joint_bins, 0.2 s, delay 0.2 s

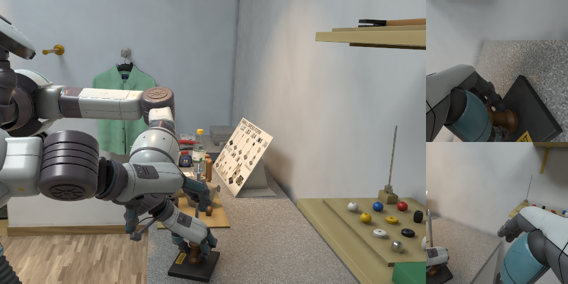R joints -17 98 40 98 140 -44 -22, 679 -447 323, 9 52 -85, 88 35 31, 119, tips 21 -14 152, 30 130 154, 6 130 155. L joints 114 4 -112 94 48 -93 78, 712 -113 53, 10 53 -84, -99 14 -3, 24, tips 21 -35 153, 34 -79 155, 9 -79 154. Torso joints 494. Base. Camera 804 -1164 660, -5 97 -25, 100 7 5

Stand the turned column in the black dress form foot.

128 128 128 128 128 128 128 255 128 128 128 128 128 128 128 128 128 128 128 128 128 128 128 128 56 127 129 128 128 127 127 128 126 128 128 128 128 128
